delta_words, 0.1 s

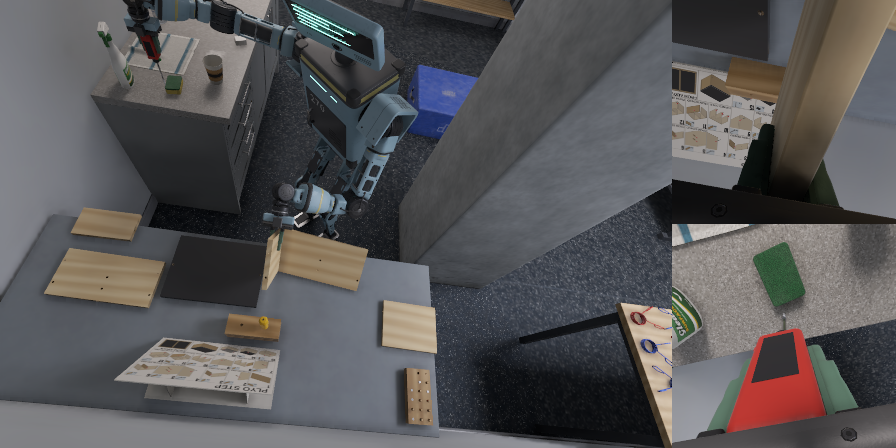R -619 910 1258, 0 100 1, 100 0 -8, 42. L -58 1119 503, -8 53 -84, 99 -3 -11, 19. Base. Camera 2058, 13 87 48, 99 -15 0

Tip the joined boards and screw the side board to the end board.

R up 1 near 1 close 10 L down 8 near 24 tipaway 9 ccw 1 close 19 B500500500
